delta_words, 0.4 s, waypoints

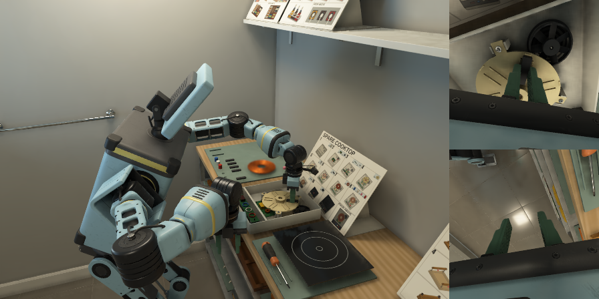R -18 704 807, -1 100 1, 100 1 1, 44. L 257 802 1219, 0 100 1, -23 1 -97, 13. Base. Camera 855, -2 42 91, 100 4 0

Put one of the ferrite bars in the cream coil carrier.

R right 0 tipaway 0 L down 1 tipaway 0 open 15 B500500500
